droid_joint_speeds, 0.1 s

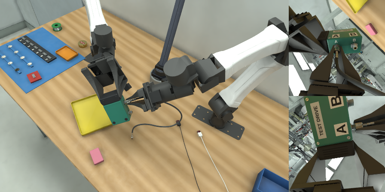R joints 53 -19 152 -44 105 22, 322 -1 199, 79 62 3, -58 72 39, 60. L joints 36 -32 140 4 75 40, 289 48 187, 57 -73 -38, 37 64 -67, 12. Camera 621 315 719, -54 -35 -77, -56 83 2

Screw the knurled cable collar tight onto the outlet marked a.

[0.00, 0.00, 0.00, 0.00, 0.02, -0.01, 0.34, 0.40, 0.00, -0.15, 0.13, 0.37, -2.06, 0.89]
